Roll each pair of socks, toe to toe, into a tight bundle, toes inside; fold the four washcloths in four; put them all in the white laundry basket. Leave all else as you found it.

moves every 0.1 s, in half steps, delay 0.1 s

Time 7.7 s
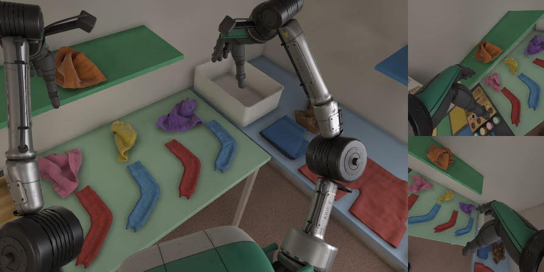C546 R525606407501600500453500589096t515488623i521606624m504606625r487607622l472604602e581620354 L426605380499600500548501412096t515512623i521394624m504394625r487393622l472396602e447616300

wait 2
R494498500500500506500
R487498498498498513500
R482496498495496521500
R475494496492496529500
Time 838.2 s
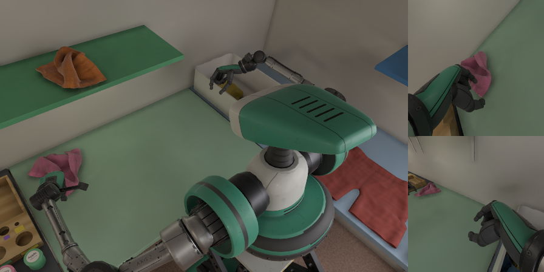C546 R531701511463579450416494553017t515524624i515570625m506544574r490540566l479539560e637681474 L394741403494599515531516406028t515483624i515424625m506457574r490460566l478461560e457691308

R469508458478490509500t500502500i500498500 L491512508489512497500t500499500i500502500r499500500
R467512459476490509500t501507499i501493499m500500498r500500498l500500499 L493510507t500492499i500508499m500500499r500500499l500500499
R467514459476490509500t500501500i500498500m499500500r499500500l501500500 L496512504t499499500i499501500m500499500r500500501l500500501
R469516461477490508500i500501500m500500501 L498512504t500496500i500504500r501500500l500500501
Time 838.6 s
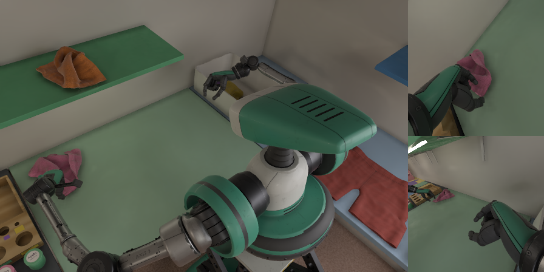C546 R524703501463566435412497547012t515528624i516566625m506544573r490540565l479539559e633685475 L392744404498600509526509404018t515477624i516431625m506457574r490460565l479461559e455694316

R470516462476490506500r500500501l500500501 L497512503t501492499i501508499m500500498r500499498l500499498
R469518464476490506500 L497512503t500499500i500501500m500501500r500499500l501500500
R476514471481492506500 L500510503i499496501m500500501r500500501l501500500
R489506485 Lt499505501i499494501l500500501
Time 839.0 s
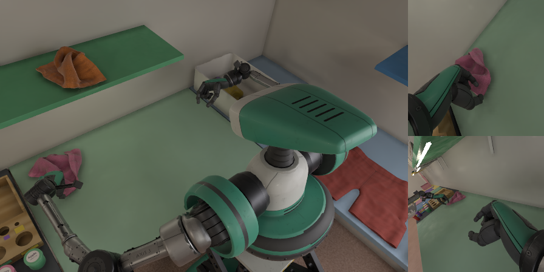C546 R518706493465552422409500541015t515525624i515568625m506544575r490540566l478539560e627691475 L392746405497600509526509404013t516474624i516434625m506457573r490459565l479461559e456696318

R499500496
R501500499500500500500
R500500500 L500500500
hold
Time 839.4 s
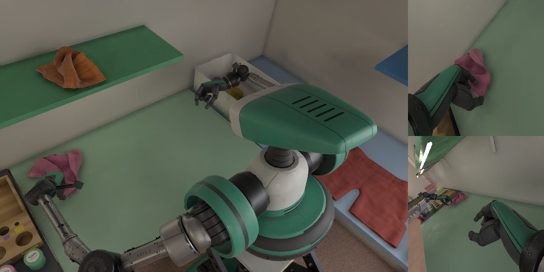C546 R517707491465550421408500540015t515525624i515568625m506544575r490540566l478539560e626693475 L392747405497600509526509404019t515477624i515430626m506456575r490460566l479461559e456696318

L500502500
L500504500
L501508499
L501508499
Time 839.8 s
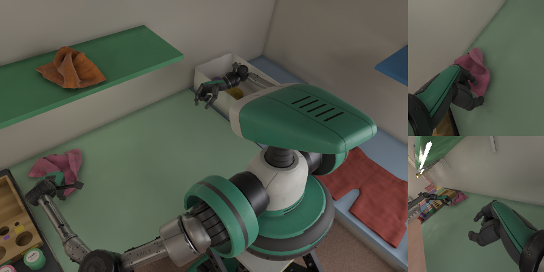C546 R517707492465550421408500540015t515525624i515568625m506544575r490540566l478539560e626693475 L392748405497600509526509404019t515478624i515430626m506456575r490460566l479461559e456696318

L500508500
L500508500
L500508500
hold
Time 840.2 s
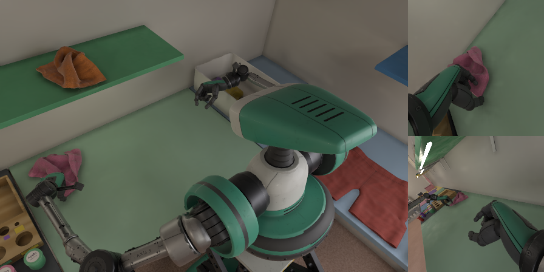C546 R517707492465550421408500540015t515525624i515568625m506544575r490540566l478539560e626693475 L392749405497600509526509404019t515478624i515430626m506456575r490460566l479461559e456697318

hold
hold
L501506501493500498500
L500506503486500497500t500499500
L500506503485500495500
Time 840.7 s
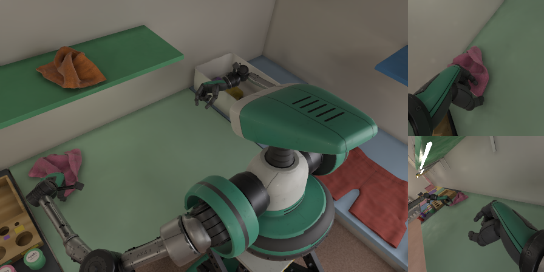C546 R517707492465550421408500540015t515525624i515568625m506544575r490540566l478539560e626693475 L392749405498600507526507404019t515477624i515430626m506456575r490460566l479461559e456697319

L500504503485500495500
L500506500489500497500i500499500
Lt500501500
hold
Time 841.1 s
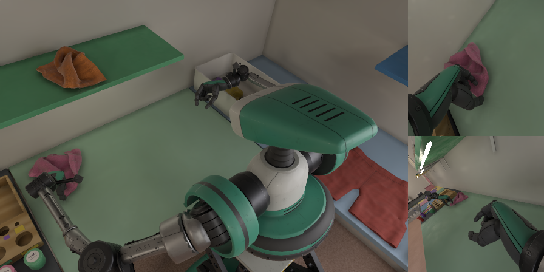C546 R517707492465550421408500540015t515525624i515568625m506544575r490540566l478539560e626693475 L392749405501600498527498404018t515477624i515430625m506456575r490460566l479461559e454696324

hold
L501506499i499499500
hold
Lt500498500i500501500
L500504497t501494499i501505499m500500499r500500499
Lt501487498i502511498m500500497r500500497l500500498
Lt501483496i502516496l501500497
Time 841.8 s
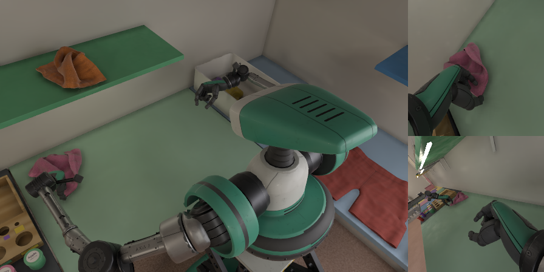C546 R517707492465550421408500540015t515525624i515568625m506544575r490540566l478539560e626693475 L392749405501600497526497404015t515474624i515432624m506456574r490460566l479461559e454696324

Lm500500497r500500497
Li501508498m500500497r500500497l501499498
Lt500499500i500501501m500500497l500500498
L501500501t499502501i499498501m500500497r500500497l500500498
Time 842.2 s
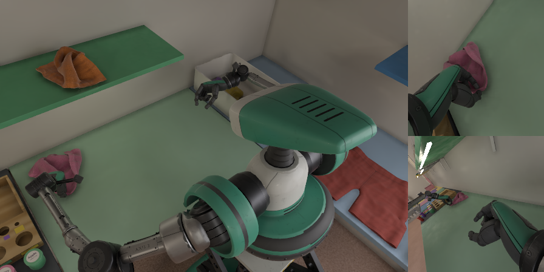C546 R517707492465550421408500540015t515525624i515568625m506544575r490540566l478539560e626693475 L392750405501600497526497404000t516462621i517444622m507456570r490460562l479460556e454696324

L501502501t499503502i499497502m500500497r500500497l500500498
Lm500500497l500499498
Lt500502501i500496502r499499499
Lt500503501i499495502m500500501r499499501l500500501
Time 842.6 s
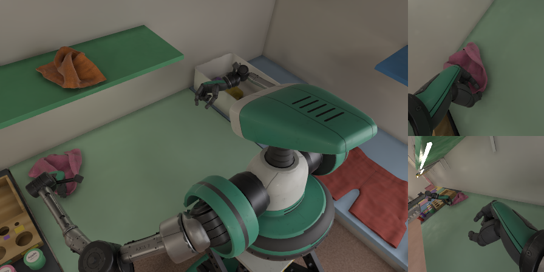C546 R517707492465550421408500540015t515525624i515568625m506544575r490540566l478539560e626693475 L392749405501600497526497404000t515465623i516443623m507456566r491460559l479460553e454696324

Lt500505501i499493502m500502504r500501503l500501504
Lt500506501i499491502m499500508r500501506l500501503
hold
Lt500503500i499491501r500499503l500500502
Lr500500502
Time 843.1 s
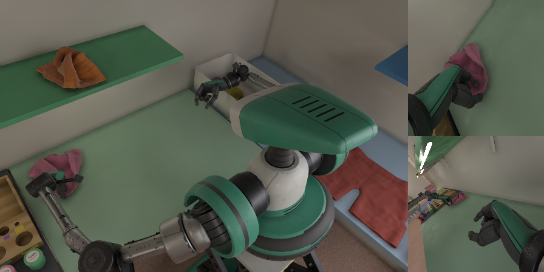C546 R517707492465550421408500540015t515525624i515568625m506544575r490540566l478539560e626693475 L392749405501600497526497404008t515470624i516439625m506457573r490460564l478460556e454696324

L499504499i498492501r500500501
Lt500499500i499497501l501501502
Lt500494499i500502500l501501501
L500504500t501488497i501509498m500500497r500499498l501500498
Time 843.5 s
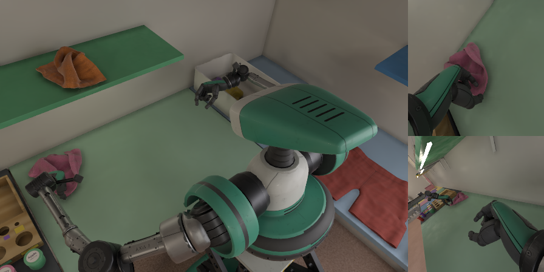C546 R517707492465550421408500540015t515525624i515568625m506544575r490540566l478539560e626693475 L392749405501600497526497404010t515471624i515435625m506456574r490460566l479461559e454696324

Lt501483495i502514495r500500497
Li502512496m500500497
Lm500500497r500500497l501500498
Li501508498m500500497r500500497l501499498
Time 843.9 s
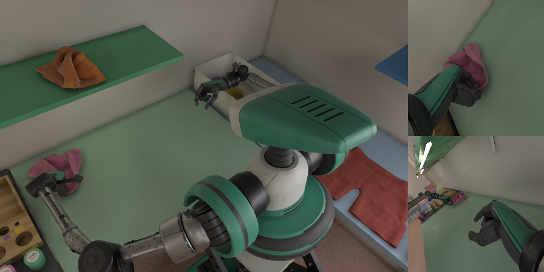C546 R517707492465550421408500540015t515525624i515568625m506544575r490540566l478539560e626693475 L392750405501600497526497404000t516461622i517443623m506456571r490460563l479461557e454696324

Lt500492497m500500497l500500498
Lt500491497i501509497m500500497r500500497l500500498
Lt500490497i501509497m500500497l500500498
Lm500500497r500499497l500499498
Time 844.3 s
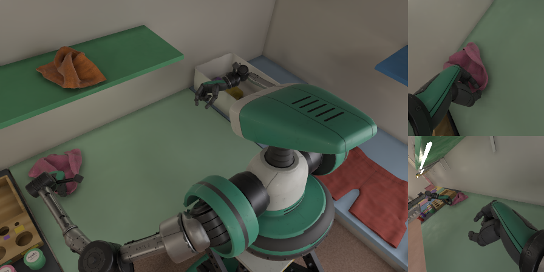C546 R517707492465550421408500540015t515525624i515568625m506544575r490540566l478539560e626693475 L392749405501600497526497404000t516461622i516443623m506456567r490460560l479460554e454696324

L499504499i502510497m500500497l500499498
Lt501489496m500500497
L500502500i502511496m500499498r499499499l500499499
hold
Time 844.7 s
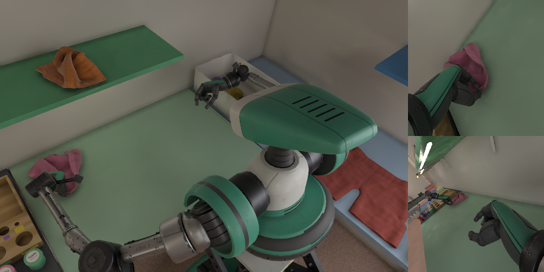C546 R517707492465550421408500540015t515525624i515568625m506544575r490540566l478539560e626693475 L392749405501600497527497404000t517461622i517444624m506455563r490459557l479459552e454696324

Lt500488496r500499499
Lr500499499
hold
Lr500498499
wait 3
Li502512496
hold
hold
Lt500487495
hold
hold
L500492500
L501484499
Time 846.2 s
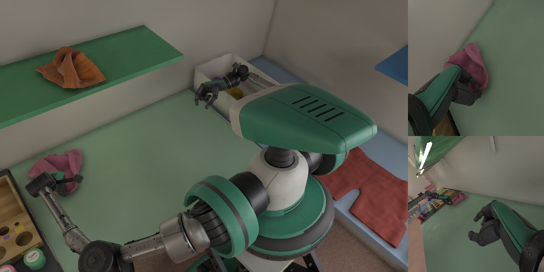C546 R517707492465550421408500540015t515525624i515568625m506544575r490540566l478539560e626693475 L392749405501600497527497404000t517460623i517444624m506455563r490457556l478458551e454696324

L501476499
L501474499
L504474499503502500500
L507474499506502500500
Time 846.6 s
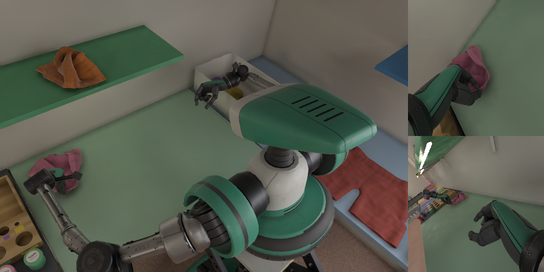C546 R517707492465550421408500540015t515525624i515568625m506544575r490540566l478539560e626693475 L392745405501600497526497404000t517460623i517444624m506455563r490457556l478458551e454695323

L509474497507500502500
L509474497507500502500
L510474496507500502500
L511474498507500502500
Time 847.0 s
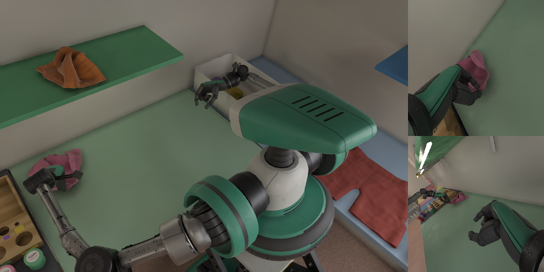C546 R517707492465550421408500540015t515525624i515568625m506544575r490540566l478539560e626693475 L394739405500600502526502403000t517460623i517444624m506455563r490457556l478458551e454693319

L509474497507500502500
L511474498507500502500i502513495
L510474499507500502500
L510476496507500499500
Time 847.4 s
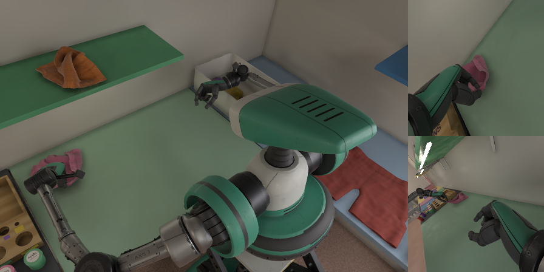C546 R517707492465550421408500540015t515525624i515568625m506544575r490540566l478539560e626693475 L396733405498600507526507404000t517460623i517444624m506455563r490457556l478458551e455691314

L506484497506500500500
hold
hold
hold
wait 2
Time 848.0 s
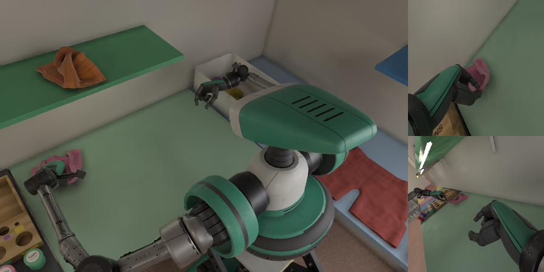C546 R517707492465550421408500540015t515525624i515568625m506544575r490540566l478539560e626693475 L397731404498599510526510404000t517460623i517444624m506455563r490457556l478458551e455689312

L518480502
L534462504503502500500
L539454504
L539454504504502502500
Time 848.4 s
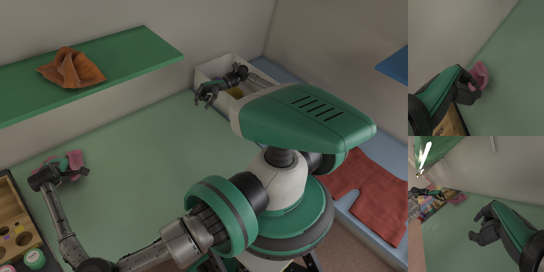C546 R517707492465550421408500540015t515525624i515568625m506544575r490540566l478539560e626693475 L402726405497599511525511404000t517460623i517444624m506455563r490457556l478458551e455687309

L539454504504504502500
L539456504503504500500
L539454504503502500500
L541454506503502500500
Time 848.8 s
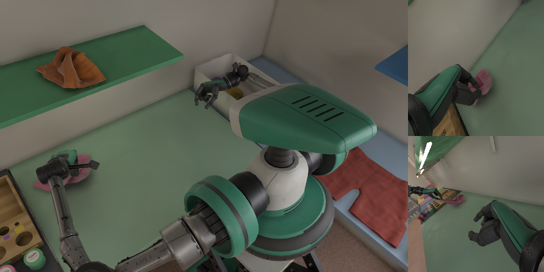C546 R517707492465550421408500540015t515525624i515568625m506544575r490540566l478539560e626693475 L410716407497599514523514404000t517460623i517443624m506455563r490457556l478458551e456681304

L542454507504502499500
L544456509504504499500
L546458512503506500500
L548458516503508500500
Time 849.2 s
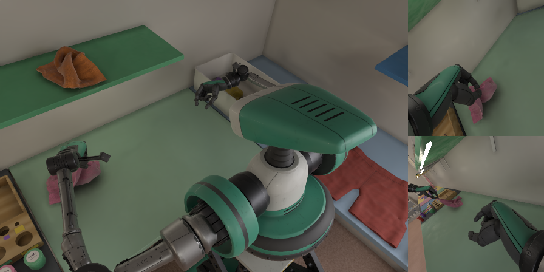C546 R517707492465550421408500540015t515525624i515568625m506544575r490540566l478539560e626693475 L419707409497599516521517404000t517460623i517443624m506455563r490457556l478458551e457675301

L550460519503510500500
L553462522503510500500
L554462523503510500500
L554460523504510499500
